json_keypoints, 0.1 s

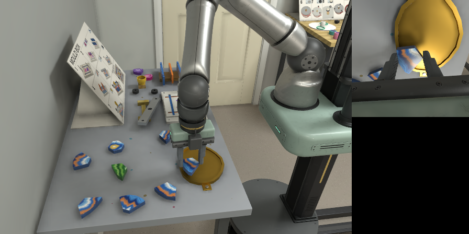R 454 242 43, 0 0 -100, -100 -6 0, 47. Camera 572 840 612, -10 -82 -57, -99 13 0
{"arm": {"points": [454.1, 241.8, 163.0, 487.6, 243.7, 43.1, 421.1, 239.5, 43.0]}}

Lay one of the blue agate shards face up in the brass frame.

{"arm": {"points": [450.3, 244.4, 156.6, 480.9, 249.6, 36.6, 420.2, 238.9, 36.5]}}
